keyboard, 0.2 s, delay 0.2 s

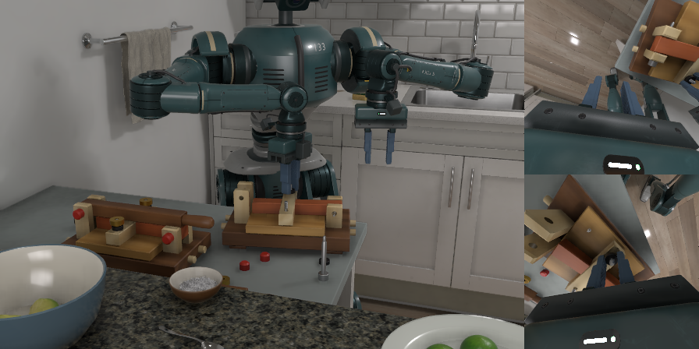R 61 443 1257, -1 100 0, 61 0 79, 21. L 259 375 1257, 0 100 0, -99 0 10, 35. Base. Camera 543, 0 31 95, 100 1 0

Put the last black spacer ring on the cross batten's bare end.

R> z14
